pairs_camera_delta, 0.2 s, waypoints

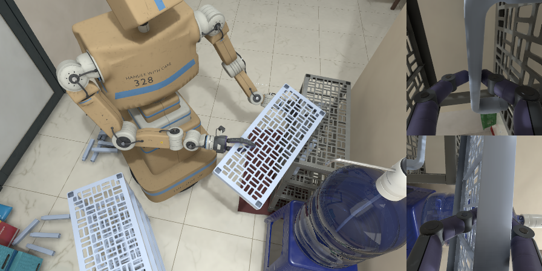R 188 47 1078, 99 12 -11, -2 -55 -83, 0, tips 0 5 139, 0 17 150. L 560 -112 1374, 96 27 -7, -9 53 85, 9, tips 0 13 145, 0 -12 146. Camera 1588, -1 -55 -83

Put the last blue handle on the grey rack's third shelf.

R: position x=+0 y=+0 z=+0 rotation rx=-0.1 ry=-0.5 rz=+0.1 grip=+1 thumb thumb_x=+0 thumb_y=+12 thumb_z=-6 index index_x=+0 index_y=-53 index_z=-46 | L: position x=+0 y=+1 z=+1 rotation rx=+0.0 ry=+0.0 rz=+0.0 grip=-9 thumb thumb_x=+0 thumb_y=-11 thumb_z=-4 index index_x=+0 index_y=+17 index_z=-7
